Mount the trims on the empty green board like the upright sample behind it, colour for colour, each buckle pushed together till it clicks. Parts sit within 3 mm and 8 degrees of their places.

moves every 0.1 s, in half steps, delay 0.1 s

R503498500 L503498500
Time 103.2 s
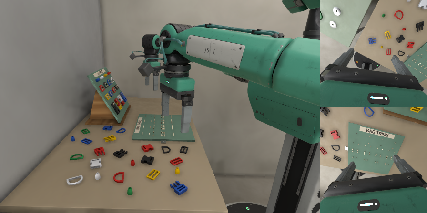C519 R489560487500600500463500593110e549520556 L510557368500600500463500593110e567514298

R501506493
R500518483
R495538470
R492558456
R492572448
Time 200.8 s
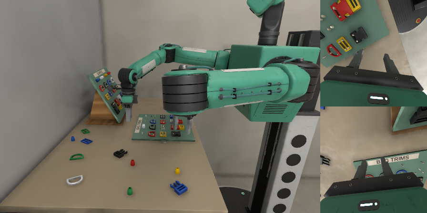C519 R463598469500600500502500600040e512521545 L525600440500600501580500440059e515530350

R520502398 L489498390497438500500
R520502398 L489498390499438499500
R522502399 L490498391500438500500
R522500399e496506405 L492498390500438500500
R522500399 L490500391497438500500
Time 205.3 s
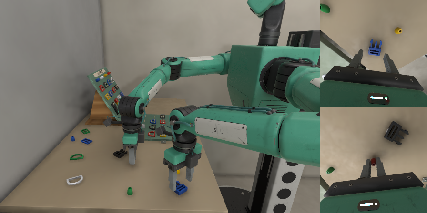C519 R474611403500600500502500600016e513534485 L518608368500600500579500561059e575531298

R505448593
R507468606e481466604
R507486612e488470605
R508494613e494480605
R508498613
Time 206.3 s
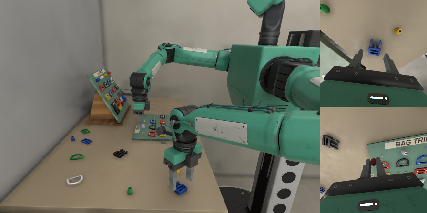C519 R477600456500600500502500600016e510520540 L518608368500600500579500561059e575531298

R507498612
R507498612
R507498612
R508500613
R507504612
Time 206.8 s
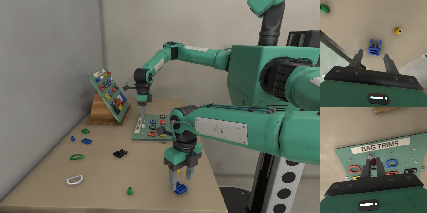C519 R479600486500600500502500600016e520518565 L518608368500600500579500561059e575531298

R506508610e548500571
R507514603
R505520588
R504524559
R502524532
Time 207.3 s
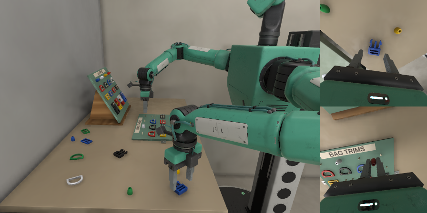C519 R480603513500600500502500600016e533520585 L518608368500600500579500561059e575531298

R502514513
hold
R503498500
hold
hold
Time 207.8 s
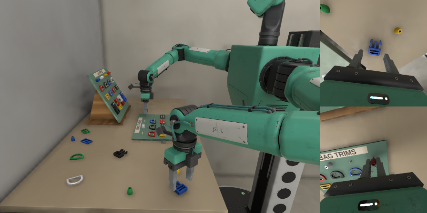C519 R481607518500600500502500600016e535521587 L518608368500600500579500561059e575531298

hold
hold
R501500499
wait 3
R501504501 L504512501
R501510501 L504526501
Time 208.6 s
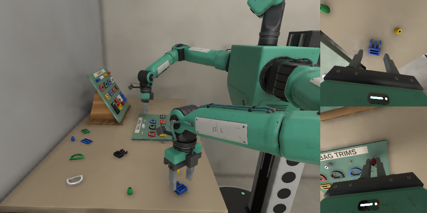C519 R481607517500600500502500600016e535522587 L518608368500600500579500561059e575531298

R501518501 L504528501
R501520501 L503522500
R503518503 L503514500
R501514501 L501508501
R501508501 L501502501
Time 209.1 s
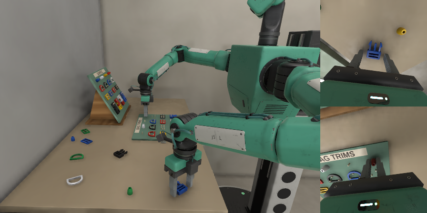C519 R481611517500600500502500600016e534524586 L518614368500600500579500561059e574533299

hold
hold
L501498501500498500460
L501498501500498500460
L501498501500500500460
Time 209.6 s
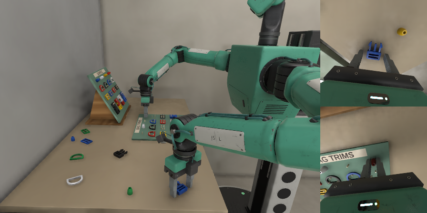C519 R481613517500600500502500600016e534524586 L518615368500600500579500562049e573533299

L503498500500500500462
hold
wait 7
L501498499
hold
hold
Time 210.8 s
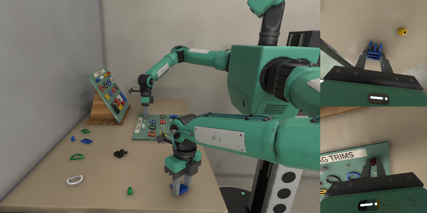C519 R481613517500600500502500600016e534524586 L518615368500600500579500562037e574533299

hold
R501498501500500500510 L502478504
L502456510
L506440534500498500500
R503496500 L511438563500496500500
R501480501 L514452590500490500500
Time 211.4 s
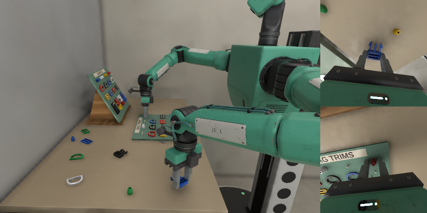C519 R481613517500600500502500600026e534524586 L519607371500600500578500562037e573532299

R499460499e501494501 L517470604499484499500e405490542
R490442485e493468487 L517486610499482499500e391492554
R484436471e484462476 L517494610500480500500e393498561
R485448469 L518498608501480501500e397504570
R488466475 L518498608501480501500e399504580
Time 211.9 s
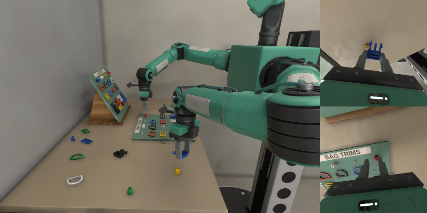C519 R478602514500600500502500600026e533519584 L522600397500600499569501573037e549530311

R494484489 L517498610501478499500e403506590
L517498610501478499500
L518498608501480501500
L520500610501480501500
L517498610500478500500
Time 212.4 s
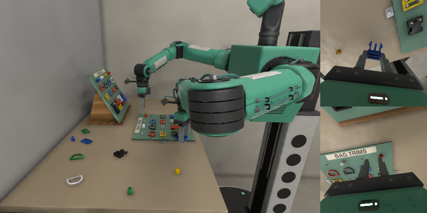C519 R476597511500600500502500600026e531517582 L526600426500600500554500584037e524532336

L518498608500478500500e442510616
L518500608501480501500e452506617
L517500607501480501500e462510616
L517498607501480501500e470510615
L517496607501480501500
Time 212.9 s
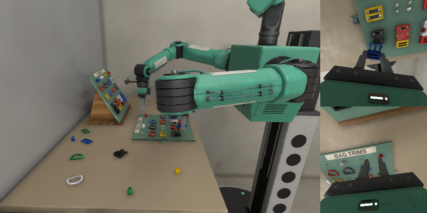C519 R477598511500600500502500600026e531517582 L530600456500600499536501593037e509534368

L518498606501480501500
L518500606501478501500
L518500606501478501500
L517500607503480500500e507508606
L517504607503482500500e512506603
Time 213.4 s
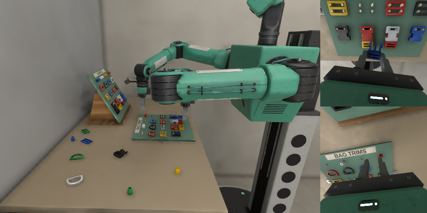C519 R476598511500600500502500600026e531517582 L535600485500600499517501599037e506537399

L517508604501482501500
L515516594501486501500
L513524582501490501500
L508528552
L503524525
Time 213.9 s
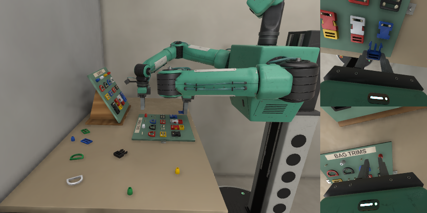C519 R477598511500600500502500600026e531517582 L538604512500600499502501600037e511541425

L502514507
hold
hold
hold
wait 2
R501498496 L503498494
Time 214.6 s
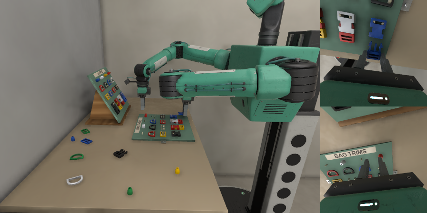C519 R476598511500600500502500600026e531517582 L539607516500600500502500600037e512543429

hold
L501500496
hold
L501498499
L501500499
L501510499
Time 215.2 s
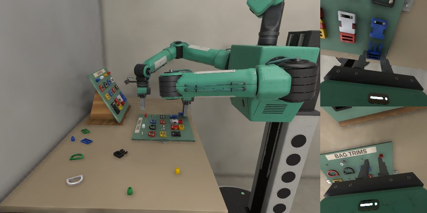C519 R476598511500600500502500600026e531517582 L539608515500600500502500600037e512543428

L500520497
L500520497
L501516499
L497508497
L490502499
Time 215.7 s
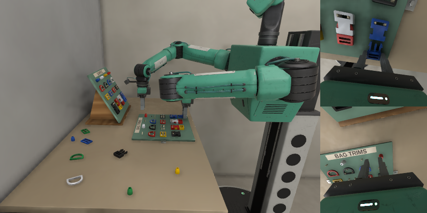C519 R476598511500600500502500600026e531517582 L539612515500600500502500600037e513545428

L479500499
L472500498e497494494
L467500497
L469500498
L470500499
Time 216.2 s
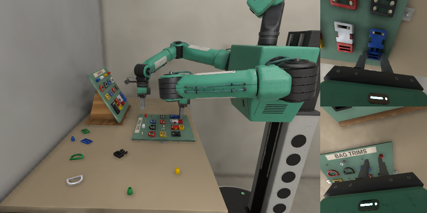C519 R476598511500600500502500600026e531517582 L533612515500600500502500600037e512545427

L473500499
L473500499
L476500499502498504500
L491500497
L507500498
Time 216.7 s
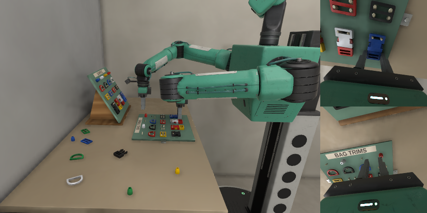C519 R477597511500600500502500600026e531517581 L531612515502600500502500600037e512545426

L510500498
hold
hold
hold
R499498477500504500534 L506500497500500500510
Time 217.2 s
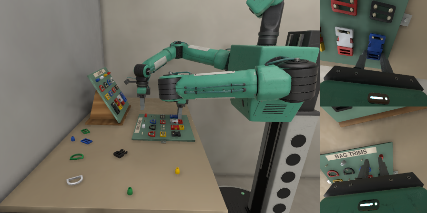C519 R476598511500600500502500600026e531517582 L531612515500600500501500600037e512545426

R493498452500512500500 L506500497500500500508
R487500424500532500500
R483500404500556500500 L503494497
R482500394500570500500 L503478497
R482500394500574500500e453500411 L501460490
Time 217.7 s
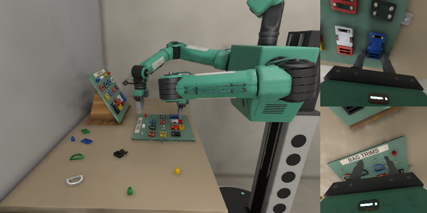C519 R474598497500600500526500597060e523517571 L532612515500600500501500600045e512545426

R483502396500576500500e458496408 L498448459e483468459
R482500397501578501500 L493446427e476464430
R483500396501578501500 L491462403
R483500396499578501500 L489478393499500499494
R482502397499578501500 L489490390
